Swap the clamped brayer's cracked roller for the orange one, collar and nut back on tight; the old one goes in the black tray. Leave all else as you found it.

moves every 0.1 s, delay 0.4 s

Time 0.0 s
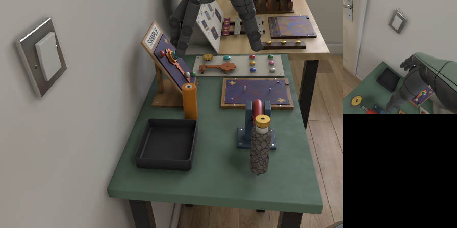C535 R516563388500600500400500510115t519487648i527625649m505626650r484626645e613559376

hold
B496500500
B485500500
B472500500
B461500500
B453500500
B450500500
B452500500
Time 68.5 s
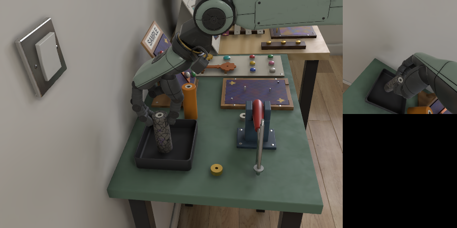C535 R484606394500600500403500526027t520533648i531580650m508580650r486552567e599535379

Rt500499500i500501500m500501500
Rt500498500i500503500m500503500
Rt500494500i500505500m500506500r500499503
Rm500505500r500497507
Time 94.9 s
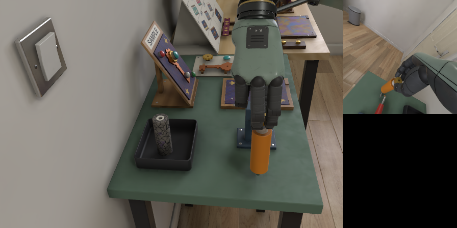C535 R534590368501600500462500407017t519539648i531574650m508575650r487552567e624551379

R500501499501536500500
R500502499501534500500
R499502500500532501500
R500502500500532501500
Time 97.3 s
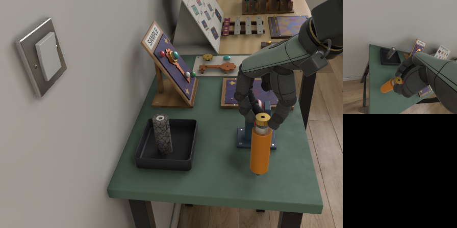C535 R534590368501600500425500566023t519535649i531577649m508578650r487552567e642557365

R500500501499468500500t500499500r500499506
R499500500500468500500r500499506
R499500500500468500500r500499506
R500500501499468500500r500498505
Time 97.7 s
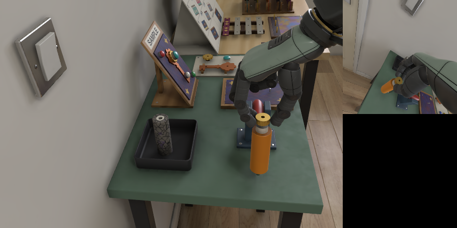C535 R534590368500600500402500520023t519535649i531577649m508578650r487552568e647558369

R500500501499468500500r500498504
R499500501499466500500
R499499501499464500500r500500502
R499499501499463499500r500500501
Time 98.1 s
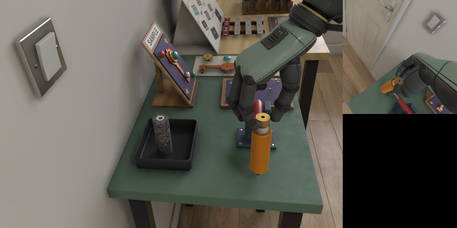C535 R534590368500600501404500472024t519535648i531578649m508578650r487550576e642558372

R499500500500460499500
R499500500500458499500t500502500i500499500m501498500
R499499500500457499500t500505500i500496500m501495500
R499499500500458499500
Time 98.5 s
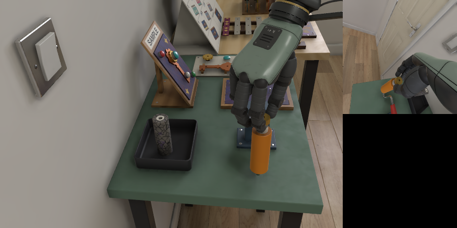C535 R534590368499600500432500427024t519534648i531578649m508578650r487549579e631554377

R500499500499486499500t500501500i500496500m499500500
R500499500499522499500t500505499i499499500m499498499r500500499
R502499500500540499500t501513496i498496498m499495497r500500497
R502499500500543500500t502519494i498493497m500491496r500500496
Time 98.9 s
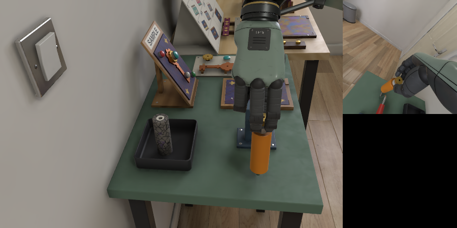C535 R533590368499600500490500401020t519537649i531576650m509575650r487548580e613545381

R501500499500543500500t503517495
R500499498500541500500t503517495i499491498m500490497r500500497
R501499498500538500500t503518495r500500497
R501499499500536501500t503519494r500500497
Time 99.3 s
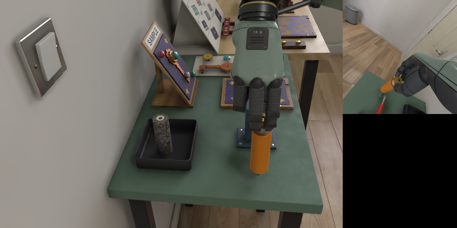C535 R534590368500600500460500408017t518539648i530575650m508575650r487549578e625552378

R500499498501534501500t503517495r500501497
R500499498501533500500t503515496i499493498m500493497r500501497
R500499499500532500500t503513496i499494498r500501497
R500500499500532501500t503512496i499495498m500494497r500501497
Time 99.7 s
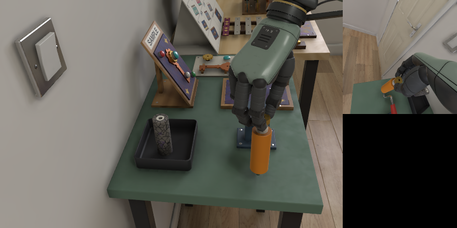C535 R534590368501600499415500448016t519539648i531575650m508574650r487549574e640557373

R500500498501532501500t503511497
R500499498501532500500t502511497i499496499m500495498r500501498
R499499498500533500500t502514496i499494498m499493497r500501499
R499499498500533500500t502515496i498493498m499492497
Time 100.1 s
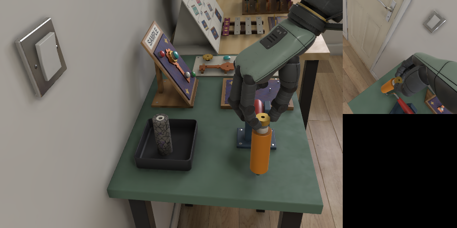C535 R534590368500600499400500495017t519538648i531575650m508574650r487550570e646558370

R499499499501533500500
R499499499501535500500
R499499499500537500500i499493498
R498499499500539500500t502511497i499495498m500495498
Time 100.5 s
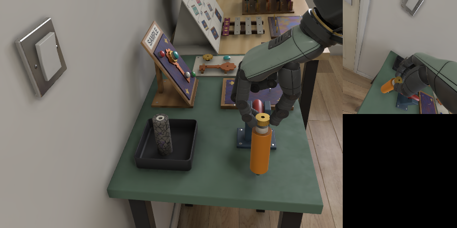C535 R534590368500600499410500543017t519539648i531575649m508574649r487551568e645558367

R498499499501541499500t500503499i500498499m500498499
R498499499501541499500t500499500i500501500m500501500
R499499500500517499500
R500499500500482499500t501499500i500501500m500501500
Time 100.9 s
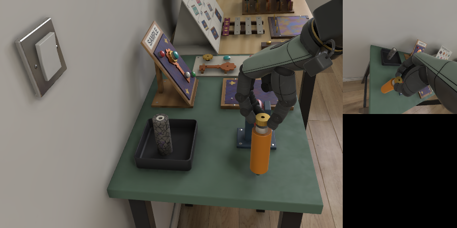C535 R534590368499600499445500583016t519539648i531575650m507573649r487551567e634555362

R501499500500463500500i500502500
R501499500500460501500t500499500i500502500m500501500
R501499501500461501500t500499500m500501500
R500500500500462501500m500501499
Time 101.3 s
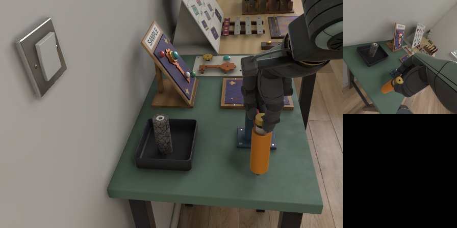C535 R533591367500600500477500597020t518537649i531576649m507575650r487551567e628553360

R499501500500465501500t500499500m500501500r500499501
R500500501500467501500t500499500i500499500r500498506
R501499501499468500500
R500500501499468500500r500499505
